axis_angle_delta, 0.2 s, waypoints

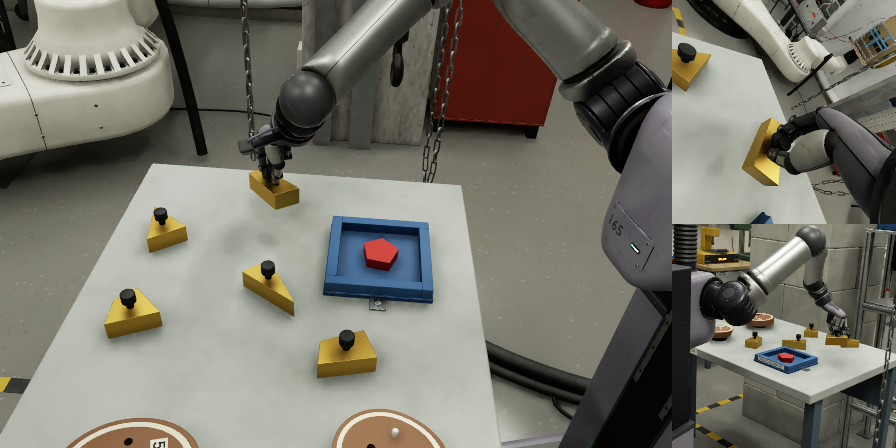R 536 -288 97, 1 0 -100, 26 -97 0, 8, tips 13 30 103, 21 52 105, 6 49 105, -8 32 49. Base. Camera 596 491 637, -16 -76 -63, -98 18 4

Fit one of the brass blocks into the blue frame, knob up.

position: -5.0 3.9 0.2; rotation: -0.01 0.02 -1.00 20.0; gripper: 0.0; thumb: 0.2 1.4 -0.6; index: -0.1 -0.4 -0.1; middle: 0.0 -0.5 -0.2; ring: 0.0 0.0 0.0
base: 0.0 0.0 0.0
